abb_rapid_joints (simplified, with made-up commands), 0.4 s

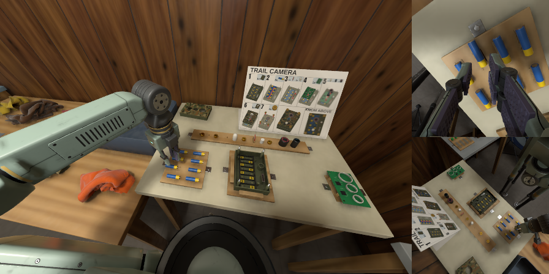R joints -103 109 73 130 64 90 -89, 512 183 75, 0 -1 -100, 86 -51 0, 24. Torso joints 617. Base. Camera 236 12 488, 69 10 -71, 15 -99 0
MoveAbsJ [-102.8,109.1,72.8,129.7,64.2,90.3,-89.3], v10, fine, tool0;
g_MoveTo 23.6;
Set_torso [617.2];
Set_base [0.0,0.0,0.0];

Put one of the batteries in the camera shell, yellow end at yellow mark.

MoveAbsJ [-103.1,108.4,75.7,129.9,66.7,88.8,-115.2], v50, fine, tool0;
Set_torso [618.2];
